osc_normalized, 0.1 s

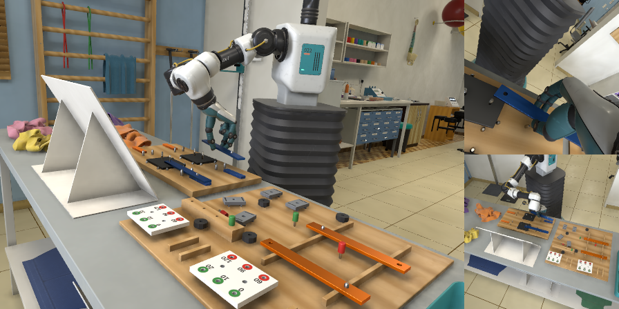R 328 -367 93, 0 0 -100, -35 94 0, 19, tips 15 29 124, 24 62 126, 6 63 125, -10 43 56, -22 42 51. Base. Camera 1314 -513 315, -95 18 -24, 17 98 7

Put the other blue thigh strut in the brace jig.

[-0.028, -0.011, -0.012, -0.006, 0.001, 0.069, 0.92, 0.000, 0.000, 0.000, 0.000, 0.000, 0.000, 0.000, 0.000, 0.000, 0.000, 0.000, 0.000, 0.000, 0.000, 0.000, 0.000, 0.000, 0.000]
